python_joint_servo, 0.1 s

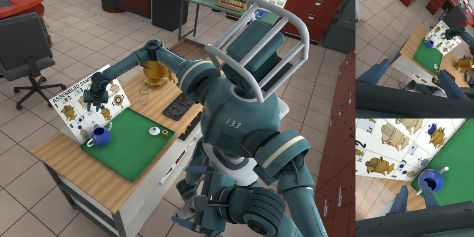R joints 50 86 -64 95 -111 64 116, 431 -561 226, 26 -23 -94, -94 17 -31, 32. L joints 69 64 -28 124 -66 82 24, 373 172 533, 28 -69 -66, -69 -63 36, 110. Torso joints 492. Base. Camera 550 354 1056, -41 -56 -72, -85 52 7
right.servo_j([0.880, 1.508, -1.114, 1.659, -1.931, 1.122, 2.028])
right.gripper.move(0.032)
left.servo_j([1.204, 1.116, -0.484, 2.158, -1.160, 1.437, 0.417])
left.gripper.move(0.110)
torso.move(0.492)
base.move(0.000, 0.000, 0.000)

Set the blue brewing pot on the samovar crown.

right.servo_j([0.882, 1.430, -1.105, 1.586, -1.906, 1.170, 2.153])
